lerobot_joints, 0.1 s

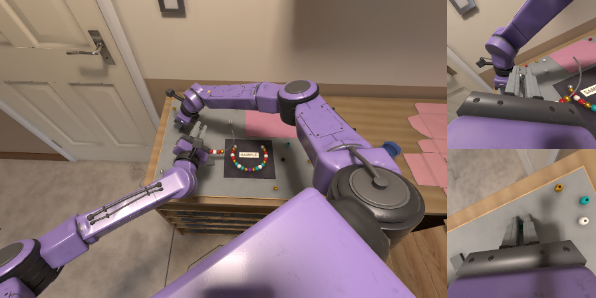R joints 72 34 82 66 77 44 -21, 666 -169 828, 38 32 -86, 65 -76 0, 14. L joints 58 12 84 97 -43 53 46, 494 -193 972, 72 -68 -14, -63 -56 -54, 13. Torso joints 803. Base. Head -32 58. Camera 108 -37 1504, 44 -28 -85, -54 -84 0
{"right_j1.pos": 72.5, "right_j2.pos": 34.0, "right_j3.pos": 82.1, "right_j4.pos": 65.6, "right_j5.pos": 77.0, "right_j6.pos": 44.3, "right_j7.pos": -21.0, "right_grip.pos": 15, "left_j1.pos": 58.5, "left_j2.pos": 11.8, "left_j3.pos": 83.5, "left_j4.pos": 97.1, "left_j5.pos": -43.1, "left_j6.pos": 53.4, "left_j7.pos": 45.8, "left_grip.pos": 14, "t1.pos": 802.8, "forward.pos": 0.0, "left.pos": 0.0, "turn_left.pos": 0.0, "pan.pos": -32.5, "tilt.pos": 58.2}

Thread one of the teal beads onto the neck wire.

{"right_j1.pos": 75.3, "right_j2.pos": 36.0, "right_j3.pos": 81.3, "right_j4.pos": 69.3, "right_j5.pos": 75.5, "right_j6.pos": 46.7, "right_j7.pos": -18.7, "right_grip.pos": 0, "left_j1.pos": 58.5, "left_j2.pos": 11.9, "left_j3.pos": 83.5, "left_j4.pos": 97.2, "left_j5.pos": -43.1, "left_j6.pos": 53.5, "left_j7.pos": 45.8, "left_grip.pos": 0, "t1.pos": 802.9, "forward.pos": 0.0, "left.pos": 0.0, "turn_left.pos": 0.0, "pan.pos": -32.5, "tilt.pos": 58.2}
